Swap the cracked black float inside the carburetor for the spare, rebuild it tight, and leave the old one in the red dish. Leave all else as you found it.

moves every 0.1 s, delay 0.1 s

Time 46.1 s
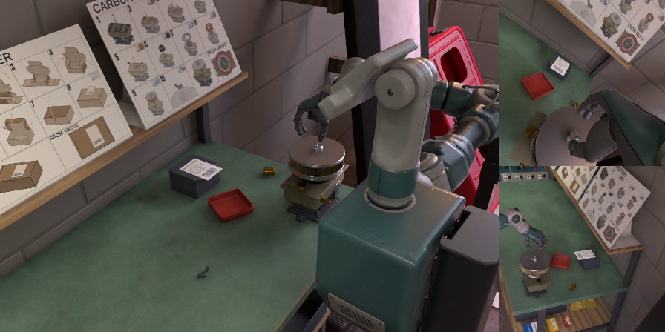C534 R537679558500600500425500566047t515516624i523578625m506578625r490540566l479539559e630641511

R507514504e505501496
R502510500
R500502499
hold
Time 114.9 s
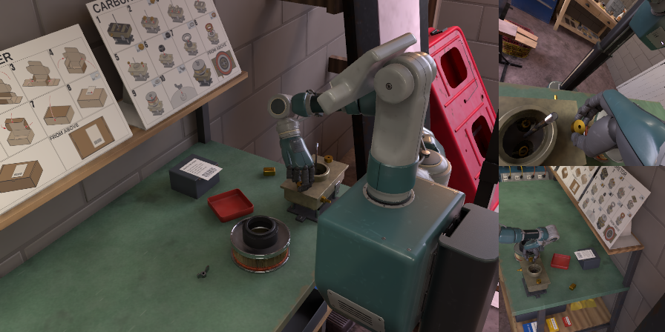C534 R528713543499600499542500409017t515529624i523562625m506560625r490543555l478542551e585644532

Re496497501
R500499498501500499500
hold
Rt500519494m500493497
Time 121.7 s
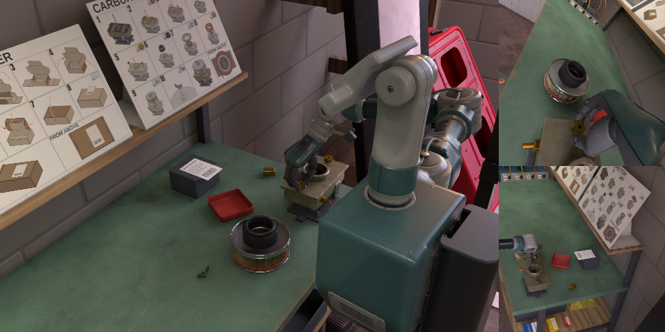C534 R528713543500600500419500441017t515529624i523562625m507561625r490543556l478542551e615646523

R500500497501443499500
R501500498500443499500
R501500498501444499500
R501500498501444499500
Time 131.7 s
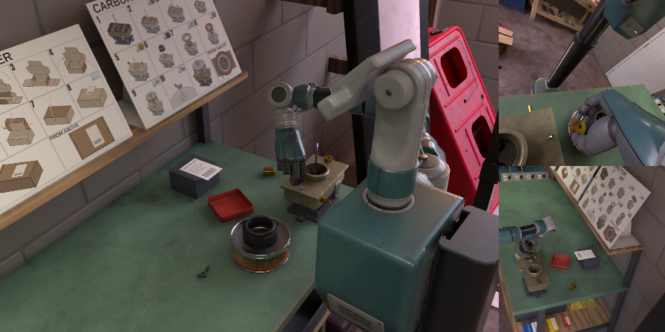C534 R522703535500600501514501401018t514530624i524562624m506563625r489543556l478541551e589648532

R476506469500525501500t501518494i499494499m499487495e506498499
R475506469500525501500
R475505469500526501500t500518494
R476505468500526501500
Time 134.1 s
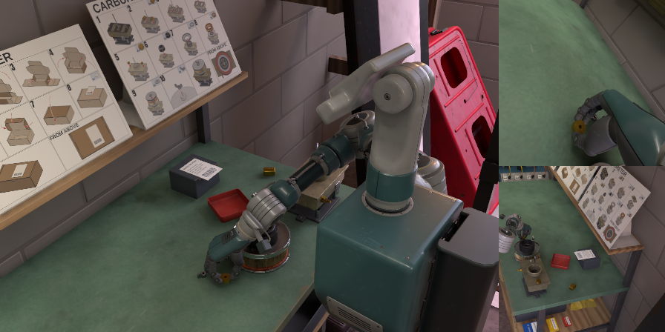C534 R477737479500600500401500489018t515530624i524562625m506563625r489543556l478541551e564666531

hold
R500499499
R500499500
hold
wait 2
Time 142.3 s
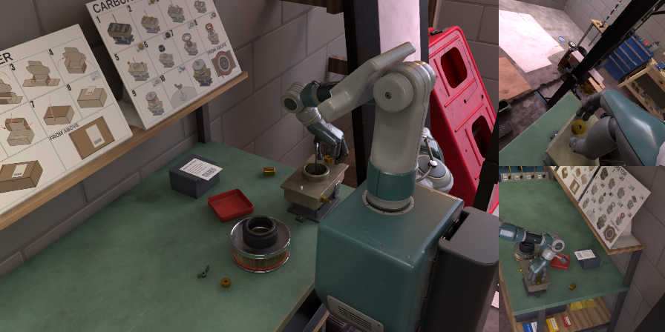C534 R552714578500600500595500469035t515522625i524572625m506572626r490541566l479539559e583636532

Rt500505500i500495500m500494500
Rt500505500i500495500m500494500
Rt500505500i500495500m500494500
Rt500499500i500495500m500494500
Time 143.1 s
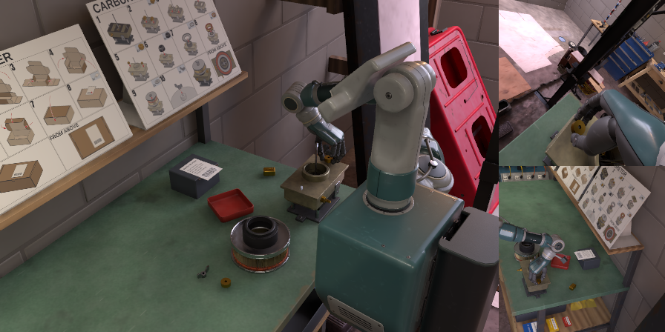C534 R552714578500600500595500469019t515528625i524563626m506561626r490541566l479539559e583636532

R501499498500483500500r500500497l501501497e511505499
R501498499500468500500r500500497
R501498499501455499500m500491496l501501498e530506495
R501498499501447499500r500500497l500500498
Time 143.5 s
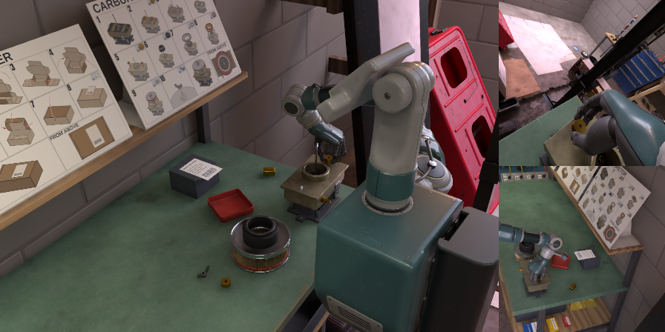C534 R552714578500600500600500494016t516530624i524563625m505561625r490541562l479540555e587637531

R501498499501444500500e546513488
R500498499501444500500t500520493r500501497l500500498
R500498500502444500500
R500498500502444500500
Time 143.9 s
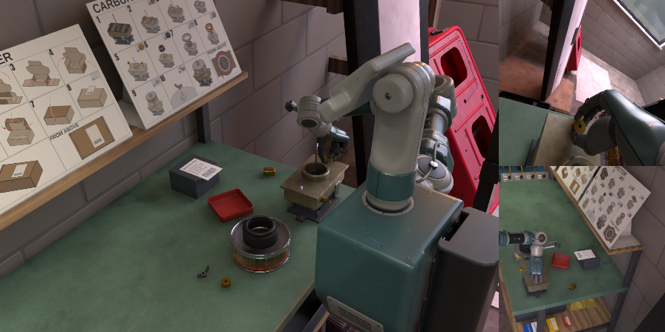C534 R552714578500600499572501569016t516530624i524562625m505561625r490541559l479540553e606642527

R500498499501444499500r500501498l500501499
R500498500501446499500
R500498499501450500500
R500498499501454501500
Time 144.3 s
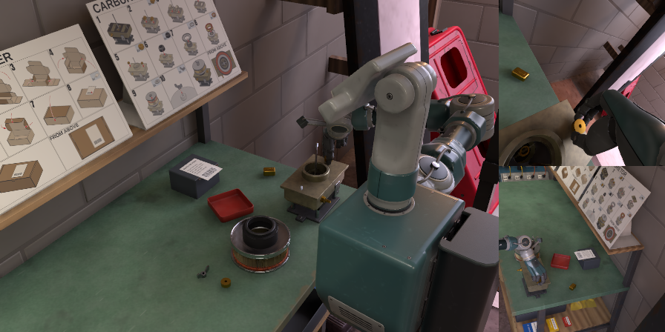C534 R552714578501600499497501600016t516531624i524563625m505561625r490542557l478541552e625649516

R500498499501458501500t499519494r500501499l500500499
R500498499501462501500
R499498499500464501500
R499498499500465500500
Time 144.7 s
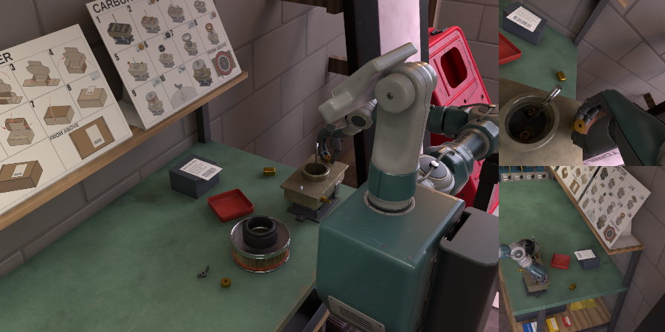C534 R552714578501600500438500578016t516531624i524563625m505561625r490543556l478542551e632651510

R499498499500465500500
R499498498500465500500
R499498498501462500500
R499498498501459500500
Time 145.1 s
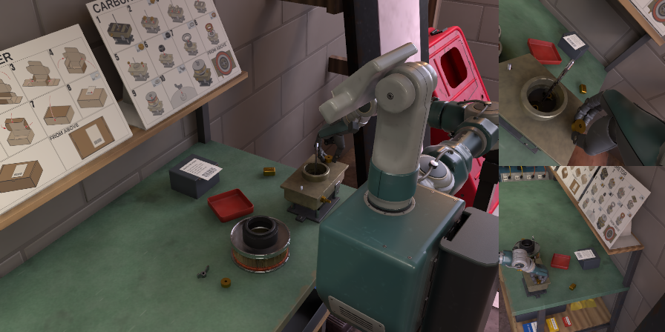C534 R552714578501600500407501537016t516531624i524563625m505561625r490543556l478541551e629650513

R499498498500455500500
R499498498500450499500
R499498497501446499500
R499498497501444500500
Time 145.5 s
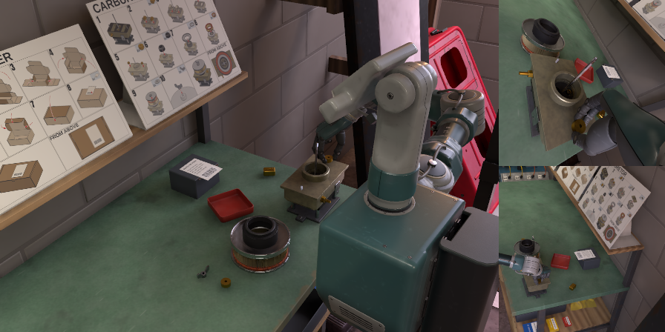C534 R552714578500600500404501471016t516531624i524563625m505561625r490543556l478541551e616646522

R499498497500443499500
R499498497500443499500
R499498497500450499500t499518494i498490497
R500498497500471499500
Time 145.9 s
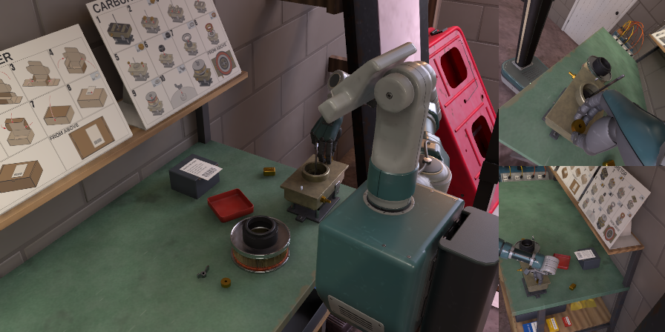C534 R552713579499600501458500409016t516531624i525563625m505561625r490543556l478541550e593646531

hold
hold
R500498497500512499500t498517495i498491497m500492497
R500498497500525499500t499508498i499496499m500496499
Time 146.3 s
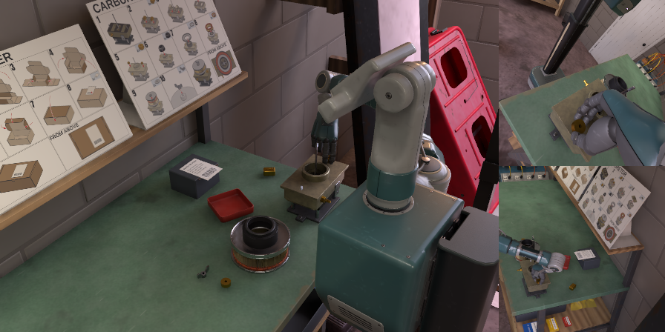C534 R552713579499600500482500402016t516531624i525562625m506561625r490543556l478541550e586647532

R500498497500539500500t501500500i500501500m500501500
R500498498500551500500t501499500
R500498498500556501500t501499500i500502500m500502500
R501499498500556501500t501499500i500503500m500503500
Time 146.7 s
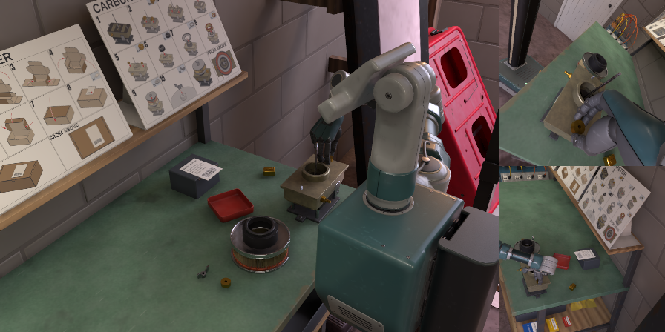C534 R551713578500600500434501425020t515528625i525563625m506562625r490543556l478541550e601647529

R502499498500554501500t502498499i500504500m500504500
R501498498500552501500t501495499i500506500m500508500r500498504l501499503
R500499498501547501500t500496500i499505500r500499504l500499503
R501500499501542501500t499498500r500498507l501498506
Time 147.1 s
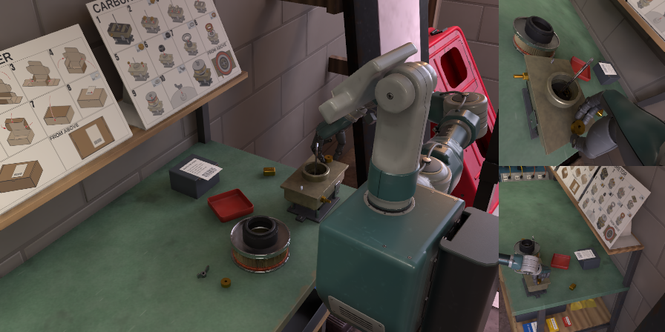C534 R551713578501600499400501496028t516525624i525568625m506567626r490542556l478541551e622648518

R501500499501538501500m501501500l500499503
R501500498500536501500r500500504
R500499498500536501500r500500502l500500502
R500499498500536501500r500500502
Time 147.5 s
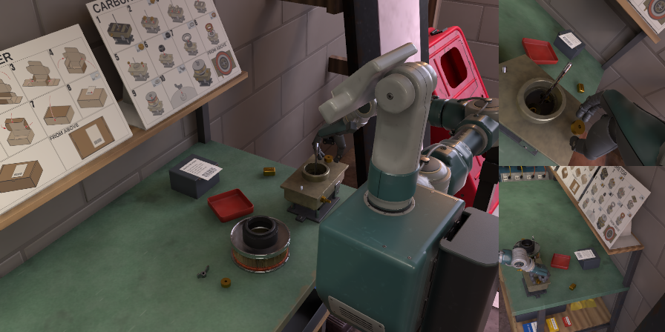C534 R551713578500600500415500553033t515523624i524571625m506571626r490540563l478539556e631648511

R500499499500536501500r500500502
R500499499500537500500l501500502
R499499499500539500500r500500501
R500500499500544500500
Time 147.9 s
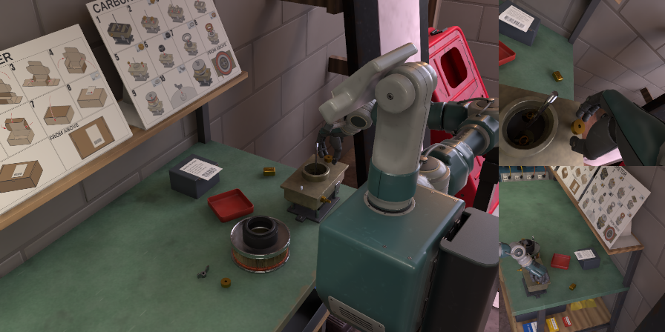C534 R552713578500600500454500589033t515523624i524571625m507571626r490541566l478539558e631648511

R500500499499549501500
R500499499499553501500
R500500499499556500500
R500500498499557499500
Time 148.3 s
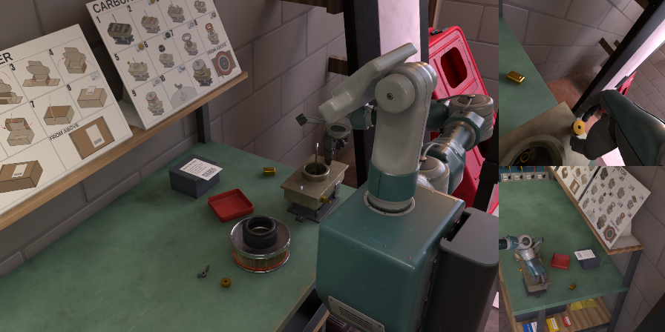C534 R552713578499600500524500597033t515523624i524571625m507571626r490540566l479539559e621649519

R500500497499557499500
R500500497498556500500
R501500497498556500500
R501499497498557500500e458488513
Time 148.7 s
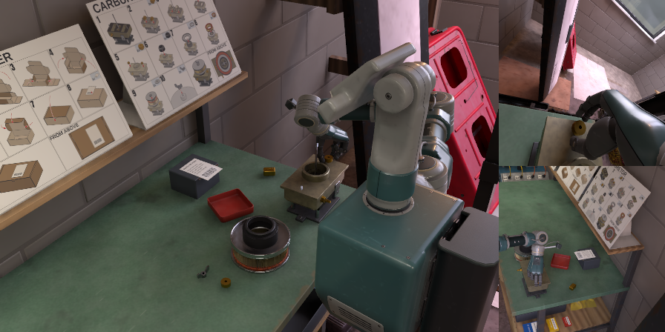C534 R552713579499600501588500547033t515523624i524571625m507571626r490540566l479539559e602651528

R500499497498557500500
R500497498500542500500
R501501497499519500500
hold
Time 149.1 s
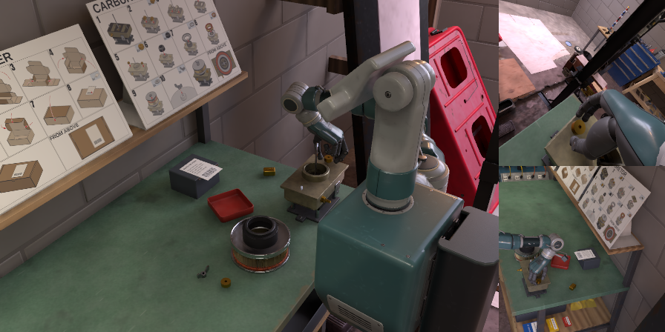C534 R552713578500600501596500472033t515523624i524571625m507571626r490540566l479539559e588650532

hold
hold
hold
Rt500503500i500497500m500496500
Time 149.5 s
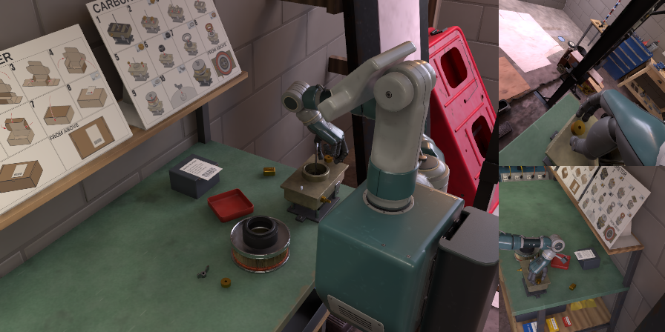C534 R552713578500600500595500469033t515523624i524571625m507571626r490540566l479539559e587650532

R500499498500499500500t500504500i500495500m500494500
R500499498t500504500i500495500m500494500
Rt500504500i500495500m500494500
R500499498501499500500t500504500i500495500m500494500
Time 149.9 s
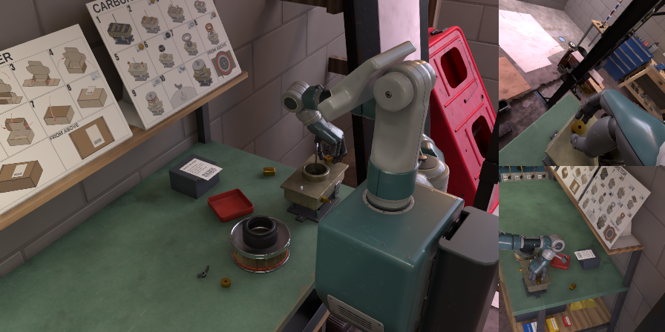C534 R552713578500600500595500469024t515526624i524566625m507565626r490540566l479539559e587650532

Rt500499500i500495500m500494500
R500499499500498500500i500495500m500499499
R500499499500496500500t500506499i500498499m499497498
R499499499500489500500t501515497i499496499m499494497r500500497l500500498
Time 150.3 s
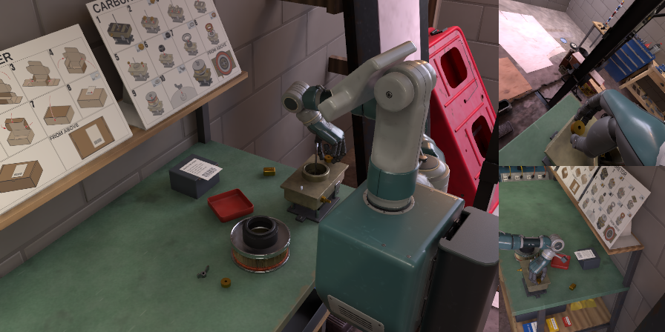C534 R552713578500600500596500472021t515526624i524561626m507562626r490540566l479539559e588650532

R500499499500479500500t501518495i498493497m499490496
R500499499501464500500t500513497i499493498m500491497r500500497l501500497
R500499499501451500500r500500497
R500498499501445499500t500513496m500491496r500500497l501500498
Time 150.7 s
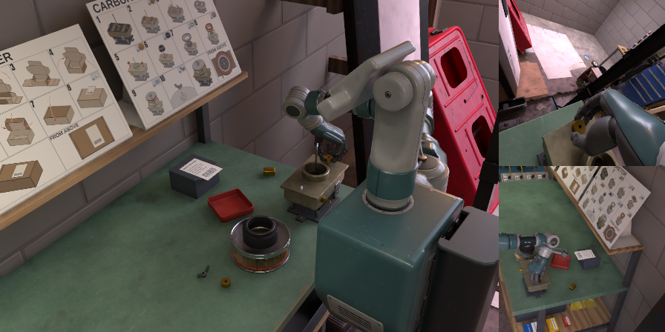C534 R552713578500600500599500513018t516529624i524562625m506562626r490540563l479539557e593649531

R499499499501444499500t500515495i498493497m500490495r500500497l500500498
R499499499501444500500t500518494i498492497m500489495r500500497l500500498
R499498499501444500500l500500498
R499498498501444500500r500501497l500501498
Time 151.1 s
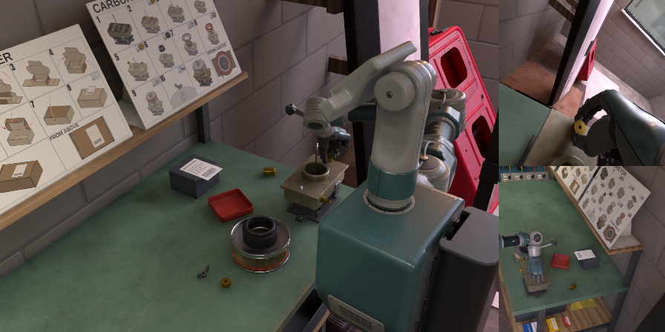C534 R552713578500600500556500583017t516529624i523561625m506561625r491540559l479539554e610648525

R499498498501445500500l500501498
R500498498501448500500
R500498498501452500500r499501499l500501499
R500498498501457500500
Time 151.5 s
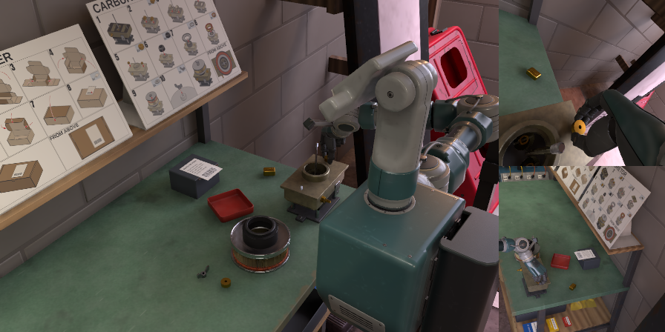C534 R551714578501600500479500598017t516529624i523561625m507562626r491541557l479540552e627647515

R500498498501462500500
R500498498500465500500r500501499l500501499
R500498499500466501500
R500498499500467501500
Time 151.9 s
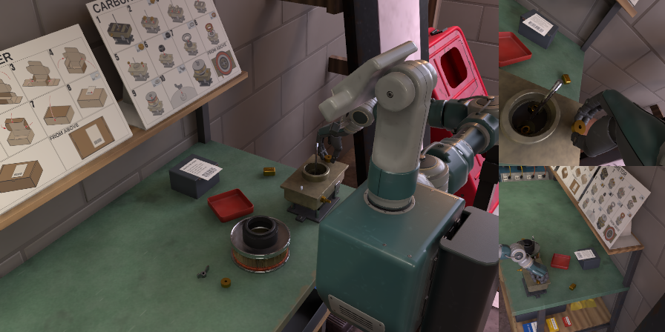C534 R551714578501600500429501571017t516529624i523561625m507562626r490542556l478542551e631647511

R500498498501467500500
R500498498501465499500
R500498498500461499500
R500498498500457500500
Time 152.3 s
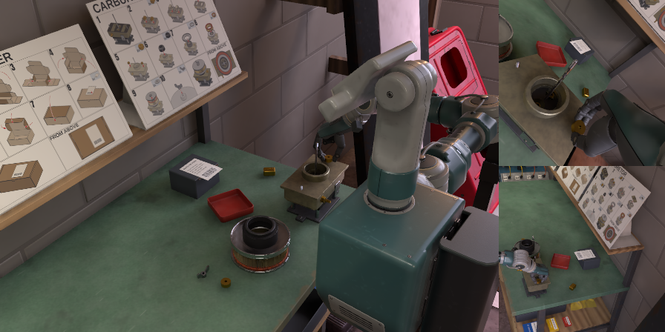C534 R551713578501600500404500527017t516529624i524561625m507562626r490542556l478542551e629647513

R500498498500452500500
R500498498500447499500
R499498498500444499500
R499498498500444499500e439498528
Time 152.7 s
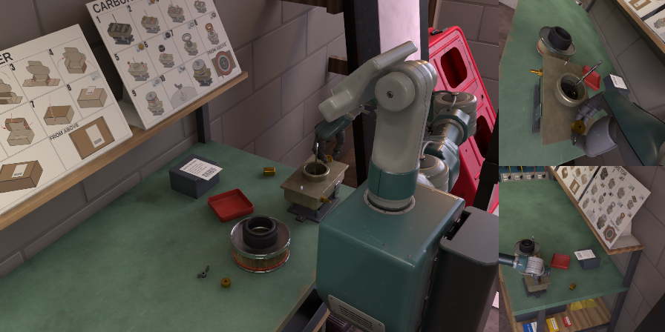C534 R551713578500600501411500455017t516529624i524561625m507562626r490542556l478542551e615649522

R500499498501444499500e436493524
R500498498501443498500t498518494r500501500
R500498498500455498500
R500498498500478499500
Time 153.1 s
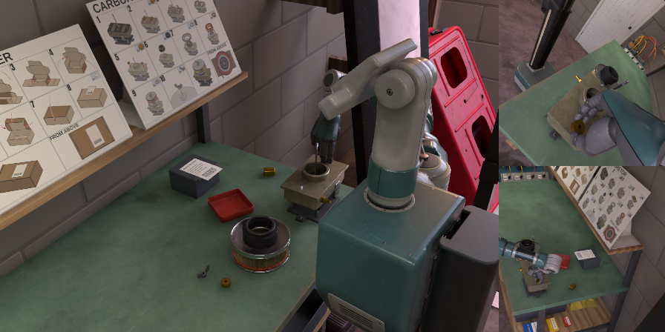C534 R551713578499600501472500404017t517529624i524562625m507561626r490543556l478542551e591648531

R500498498500494499500
hold
hold
R500498498500512499500t498509498i499496499m499494498
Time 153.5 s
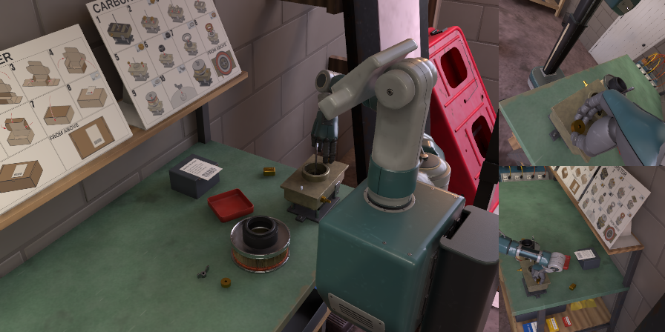C534 R551713578499600500482500402017t517530624i524562625m507562626r490543556l478542551e586649532

R500498498500525499500t499500500i500499500m500500501
R500499498501540500500t500499500i500501500m500501500
R500499498501551500500t501499500i500502500m500501500
R501498498500555500500t501499499i499502499m500502499
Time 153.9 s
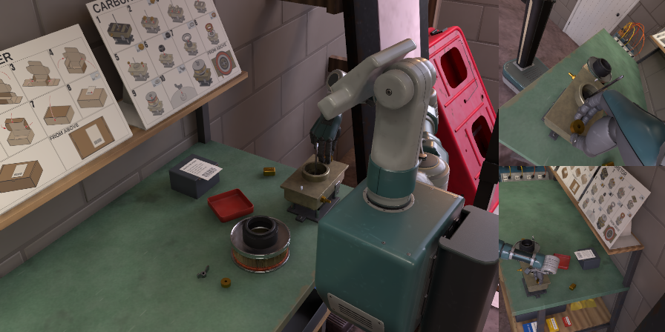C534 R551713578500600501442501419021t516527624i524564626m507562626r490543556l478542551e595649530

R501499498499556501500t501498500i500502500m500503500
R501499497500556501500t500494500i500506500m500508499r500498503l500498503
R501499497500554501500t499494500r500497504l500499503
R500499498500548501500t499497500i500504500r500498507l501498506e533501477
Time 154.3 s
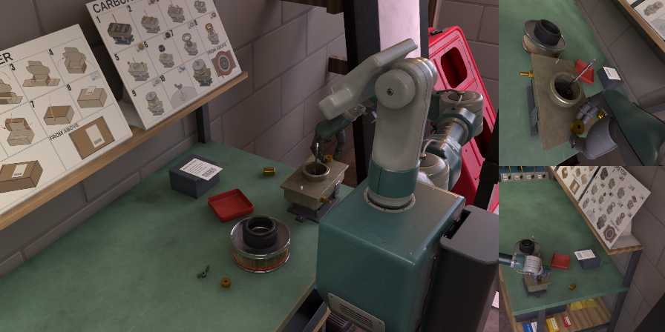C534 R551713578501600500401501488030t516523624i524568625m506568625r490542558l478541552e618647521

R500500499500541501500t499501500m500501500l501499503
R500500499500538501500r500499503l500500502
R500499498500536501500r500500502l500500502
R500499497501534501500r500500502
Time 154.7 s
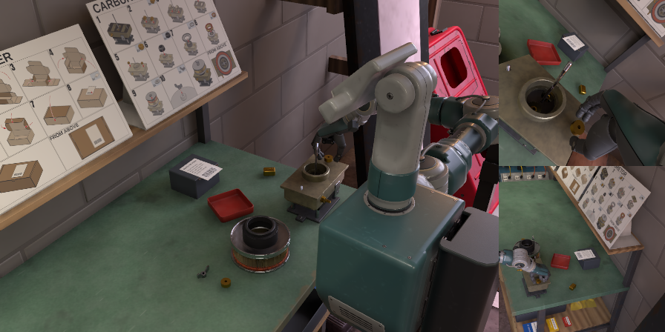C534 R551713578500600500412500548033t515523624i524570625m506571625r490540563l478540556e629647513

R500500498500534501500
R500500499500536501500r500500502l500500502
R500499499500537500500
R500499498500539500500
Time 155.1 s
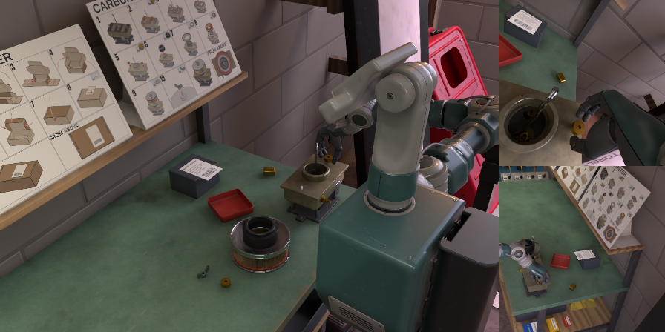C534 R551713578500600500448500586033t515523624i524570625m506571625r490540566l478540559e631646511

R500500499499544500500
R499500499499551501500l501499500
R499500499499556501500
R500499498499557500500
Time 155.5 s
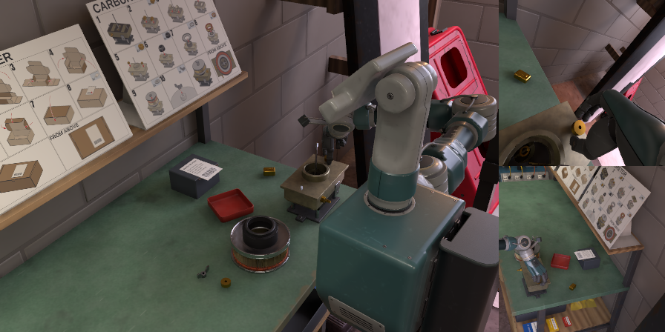C534 R551713578499600500515500599033t515523624i524570625m506571625r490540566l479539559e624648517

R501499498499557499500
R501500497499557499500
R500500497498556500500e453492520
R500500497498556500500e454482517
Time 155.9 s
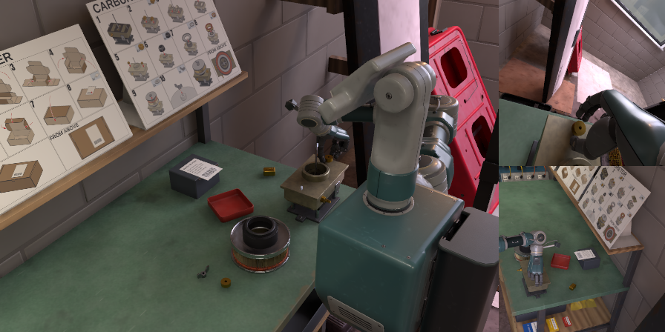C534 R551713578499600501584500554033t515523624i524570625m506571625r490540566l479539559e607653526

R501497498499557500500
R501499497498556500500
R501499497498540500500
R500499498499517500500
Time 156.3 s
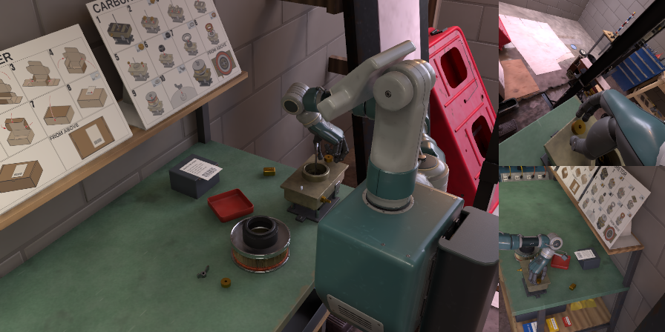C534 R552713579500600500597500476033t515523624i524570625m506571625r490540566l479539559e590650532

hold
hold
Ri500499500m500499500
Rt500504500i500495500m500495500
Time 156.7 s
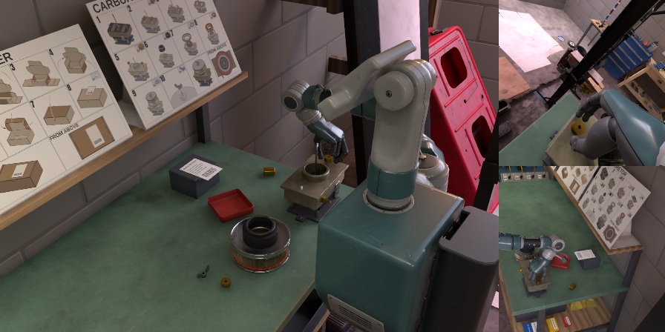C534 R552713578500600500595500469033t515523624i524570625m506571625r490540566l479539559e587650532

R500500498500499500500
Rt500504500i500495500m500495500
R501499498500499500500t500503500i500495500m500495500
Rt500503500i500495500m500495500
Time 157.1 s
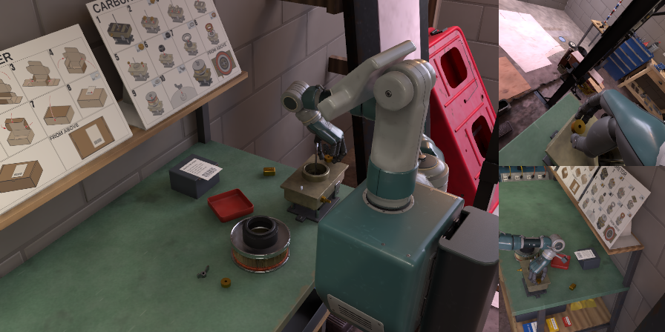C534 R552713578500600500595500470023t515527624i524565625m506565625r490540566l479539559e587650532

R500499498501498500500t500499500i500495500m500495500
R500499498501496500500t500503499i499499499m500498499
R500499499500489500500t500511497i499496498m500496497r500500498l500501499
R499499499500479500500t501519495i499493497m499493496r500500497l500500497e508495499
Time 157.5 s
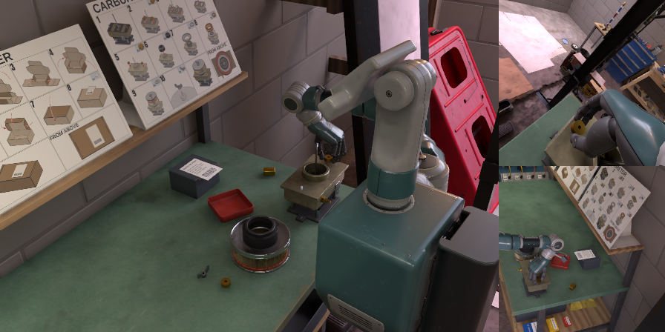C534 R552713578500600500597500475020t516527624i524562625m507562625r490540566l479539559e588650532

R500498499501464500500t501520494i499491497m499492496
R500498499501451500500i498490497m499491496r500500497l501500497
R500498499501445499500r500500497
R500498499501444499500r500500497l501501498
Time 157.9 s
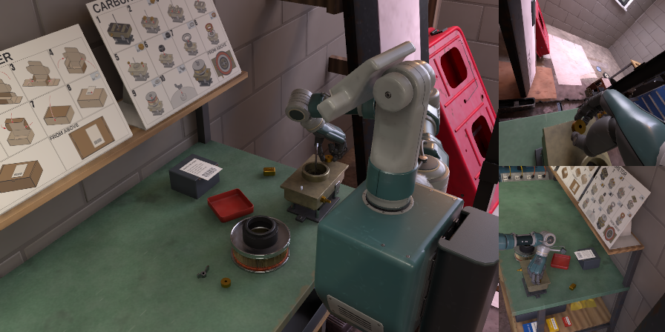C534 R552713578499600500594501533017t516530624i524562625m506562625r490540563l479539556e597648530

R500498499501444499500r500500497l500500498
R500498499501444500500
R500498499501444500500i499491497r500500497l500500498
R500498499501445500500
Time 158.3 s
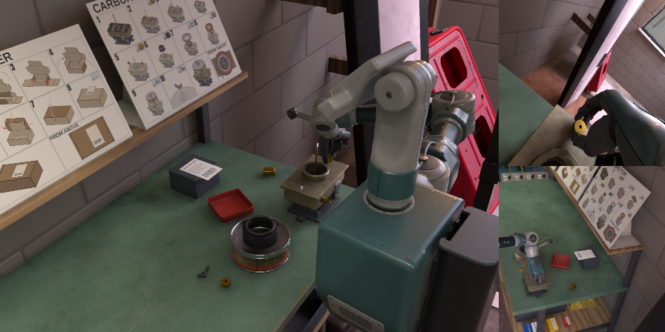C534 R551713578500600500537500593017t516530624i523561625m505562625r491540559l479539554e615648523

R500498499501448500500
R500498499501452500500t500518494r499501499l500501499
R500498499501457500500e517500485
R500498499501462501500
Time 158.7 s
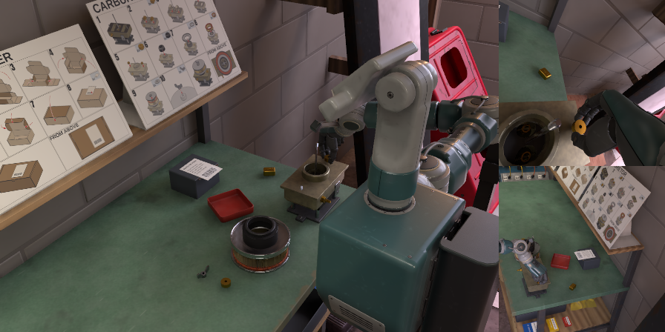C534 R551713578501600500463501593017t515530624i524561625m505562625r490540557l479540552e629647513

R500498500500465501500r500501499l500501499
R500498500500467500500
R500498499501467500500
R500498499500466501500r500502499
